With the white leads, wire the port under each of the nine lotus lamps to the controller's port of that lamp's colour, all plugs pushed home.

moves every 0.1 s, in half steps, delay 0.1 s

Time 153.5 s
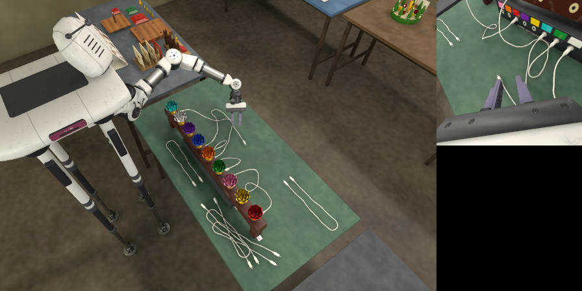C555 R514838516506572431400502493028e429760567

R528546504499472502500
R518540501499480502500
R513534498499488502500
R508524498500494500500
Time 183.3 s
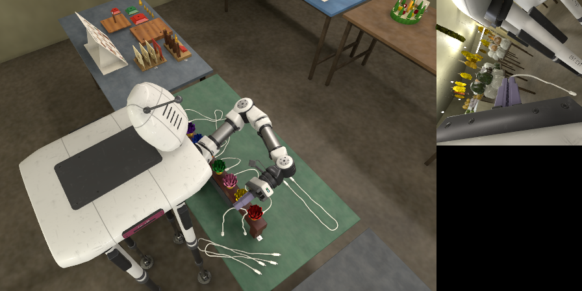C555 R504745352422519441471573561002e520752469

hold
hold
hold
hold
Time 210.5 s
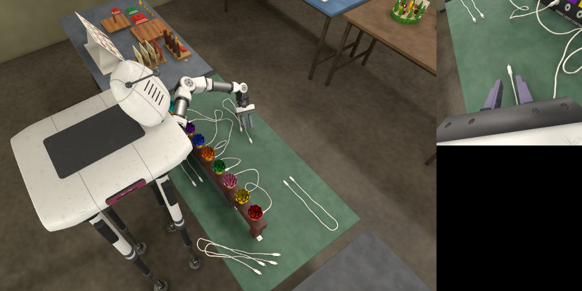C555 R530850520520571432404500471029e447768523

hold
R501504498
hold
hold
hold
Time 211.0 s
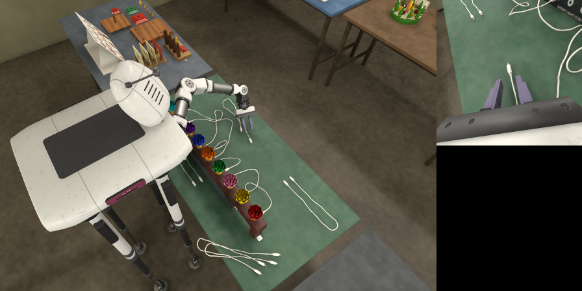C555 R530852519520571432404500471029e448770523

R501504494
R502508485
R506516473501498498500
R508522465501496498500
R508528465500494500500
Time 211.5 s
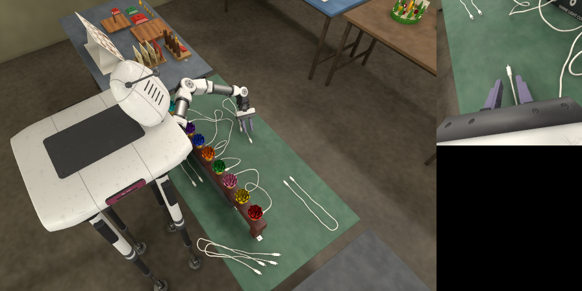C555 R531854516521571433404500471029e447770523

R508528470
R507526476500498500500
R504522484
R503518490
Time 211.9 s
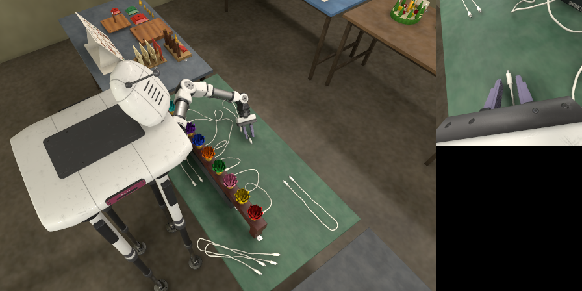C555 R533860510523571433405500468029e447773523

R501512494
R502508497
R501504498
R501504498
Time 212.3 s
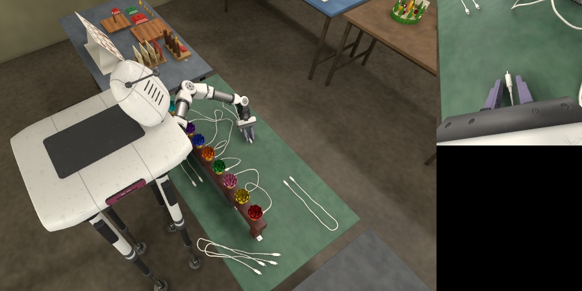C555 R533863508523571433405500468029e447774523

R501504498500500500471
hold
hold
hold
hold
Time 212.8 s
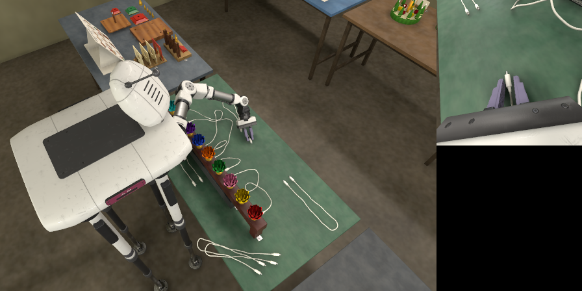C555 R533863508523571433405500468011e447775523

hold
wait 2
R501494498
R500482500
R495466502501506498500e500472500
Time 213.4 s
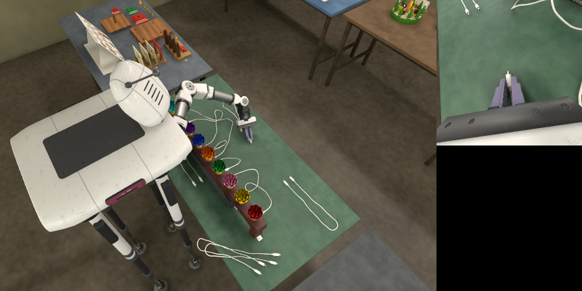C555 R533862508523571433405500468010e447774523

R488452500499514497500
R479444500499524497500
R469438501501532498500
R455430502501536498500
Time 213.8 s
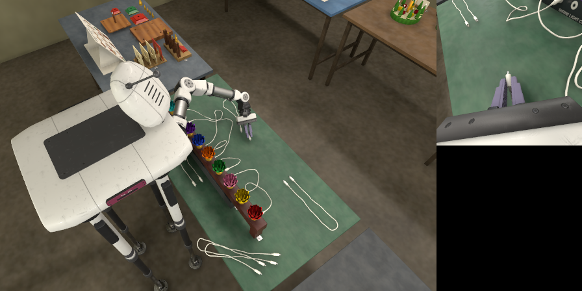C555 R531853508517571431403502477010e447768522

R445426504501538498500
R435434505501538498500e482452495
R428444505500538500500e482456495
R423458507501538503500e481462494
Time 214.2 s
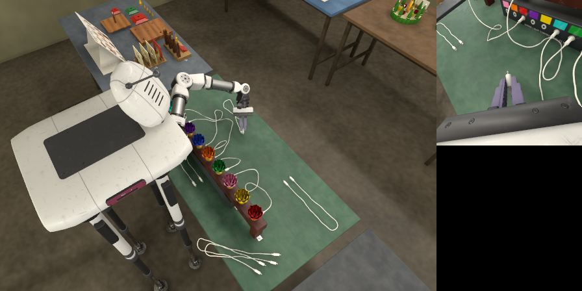C555 R520838508499571430400504505010e443759522

R418470507501538503500e476470493
R414482507499538502500e473476494
R414494507499538502500
R416512506499538502500
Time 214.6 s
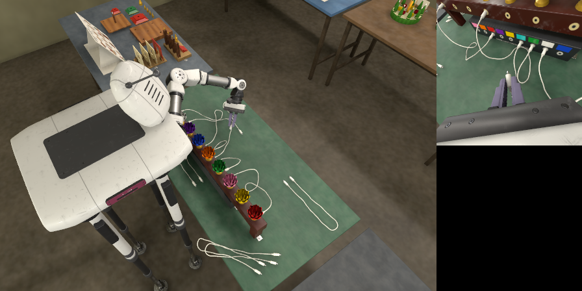C555 R502831510479571433405503532010e438751520

R419526505501538503500
R420544503501538503500
R421556502501538503500e486508501
R429558499501538503500
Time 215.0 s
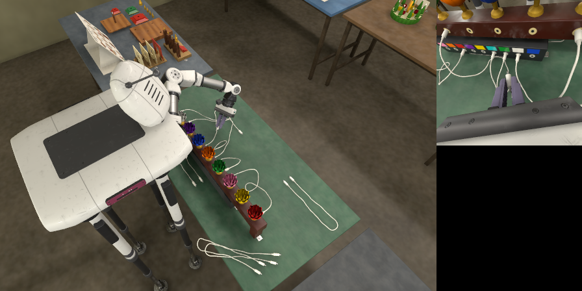C555 R482838510458571443420502560010e432752520

R441556499502536501500
R453554499502532501500
R461548496502526501500e488530505
R472540493500518500500e481540505
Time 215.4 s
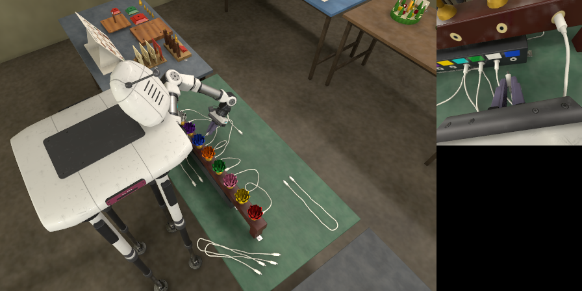C555 R470848510446571454436501577010e431755521

R481532494500510500500e486534504
R489522496
R492514498
R497508498
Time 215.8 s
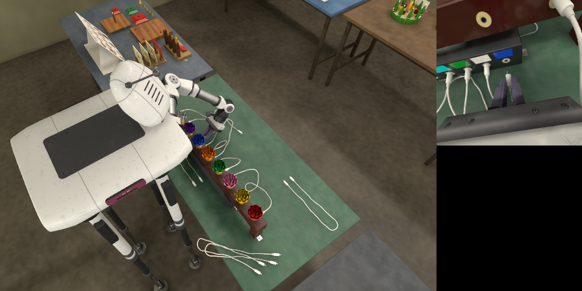C555 R466856508442570460444500583010e428762521

hold
hold
R500500500
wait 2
R493498496501500498500
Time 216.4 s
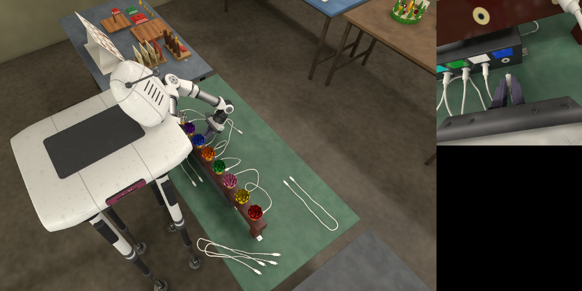C555 R465857508442571460443500582010e428762521

R488498493
R487496490
R487496490
R486496492501500498500
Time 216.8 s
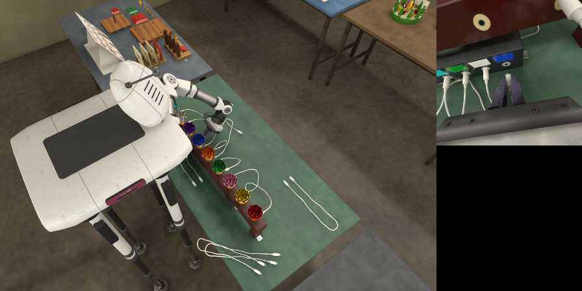C555 R463856507442571460443500582010e426761521

R484498491
R487500490
R489500491
R488500493
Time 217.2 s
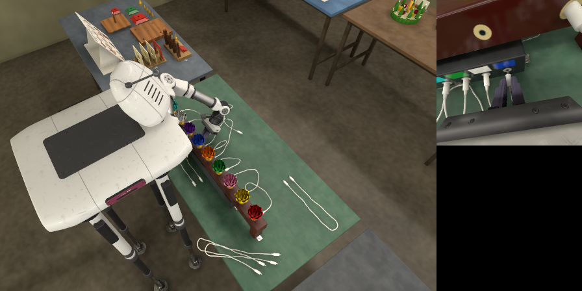C555 R460856505443572460443500582010e423759520

R488500493
R486500492
R484500488
R482500487
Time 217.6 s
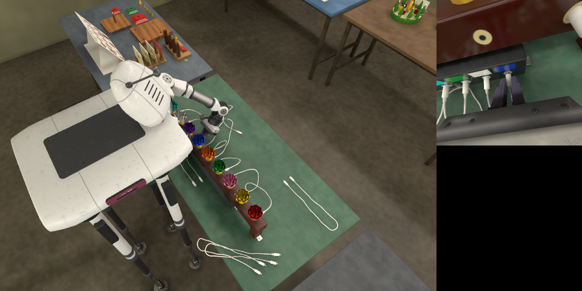C555 R459856504444573461443500582010e421759520

R478500486
R477500485
R475500484
R475500484
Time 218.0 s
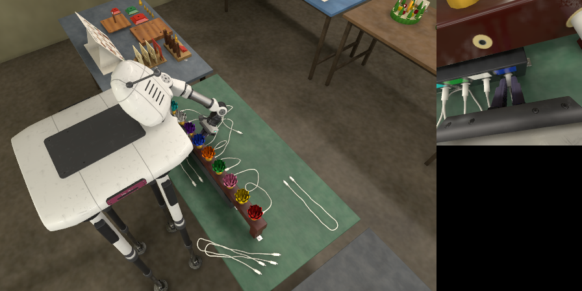C555 R458856503445574462444500583011e419758519

hold
R484500491
R491500495
R498500499
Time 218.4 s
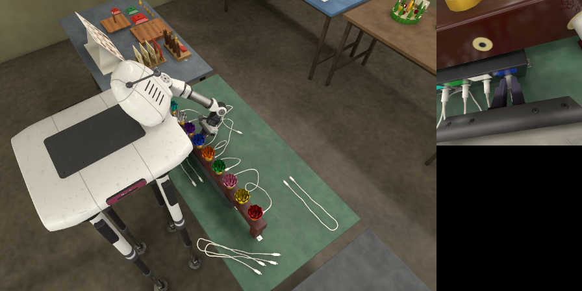C555 R457856503444574461444501583010e418758519

R505500503
R506500506
R506500506
hold
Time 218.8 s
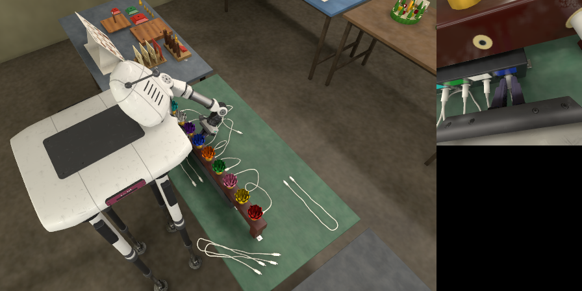C555 R457856503443571460443501582010e420759519

hold
R500500500500500500500
hold
hold
R502500501
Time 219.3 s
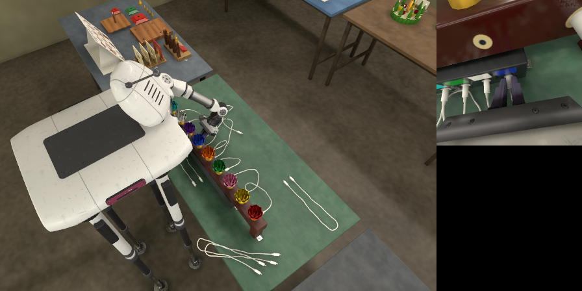C555 R457856503442571460443501582010e420759520

R502500501500500500518
hold
hold
hold
hold
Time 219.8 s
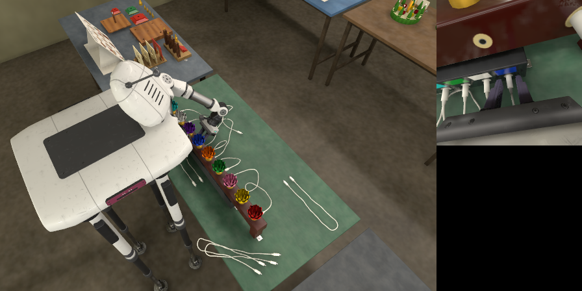C555 R457856503442571460443501582028e420759520

hold
R503498502
R512490507
R520480514497494501500
R520474514493486501500
R519470511488478500500
